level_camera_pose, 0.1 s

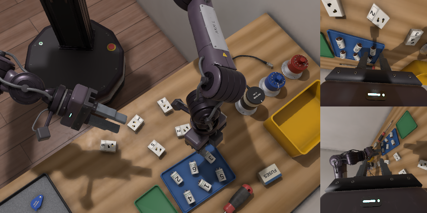R -47 674 195, 91 34 -25, -40 89 -24, 36. L 199 816 173, 25 93 -25, 71 0 70, 34. Camera 883, 7 94 33, 100 -8 0
R488668299591534475460589476036 L550704293525593475571500570034

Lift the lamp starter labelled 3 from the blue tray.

R489668298591532474462590479036 L550705293524594475571500570034
